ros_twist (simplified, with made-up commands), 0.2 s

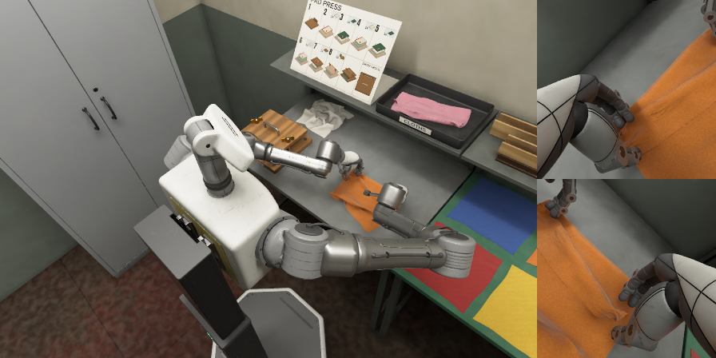R 641 -156 808, 0 0 -100, 97 23 0, 37, tips 14 24 134, 25 77 135, 7 77 135, -11 43 71. L 666 60 806, -1 0 -100, -97 24 1, 36, tips 14 -25 134, 25 -77 135, 7 -77 135, -11 -44 71. Base. Camera -182 -551 2050, 37 53 -76, 71 -69 -14

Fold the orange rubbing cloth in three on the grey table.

right_twist: {linear: {x: -0.002, y: -0.003, z: 0.031}, angular: {x: 0.00, y: 0.00, z: 0.00}}
right_gripper: {position: 0.036}
right_thumb: {thumb_x: 0.000, thumb_y: 0.000, thumb_z: 0.000}
right_index: {index_x: 0.000, index_y: 0.000, index_z: 0.000}
right_middle: {middle_x: 0.000, middle_y: 0.000, middle_z: 0.000}
right_ring: {ring_x: 0.000, ring_y: 0.000, ring_z: 0.000}
left_twist: {linear: {x: 0.000, y: 0.000, z: 0.030}, angular: {x: 0.00, y: 0.00, z: 0.00}}
left_gripper: {position: 0.036}
left_thumb: {thumb_x: 0.000, thumb_y: 0.000, thumb_z: 0.000}
left_index: {index_x: 0.000, index_y: 0.000, index_z: 0.000}
left_middle: {middle_x: 0.000, middle_y: 0.000, middle_z: 0.000}
left_ring: {ring_x: 0.000, ring_y: 0.000, ring_z: 0.000}
cmd_vel: {linear: {x: 0.000, y: 0.000}, angular: {z: 0.00}}
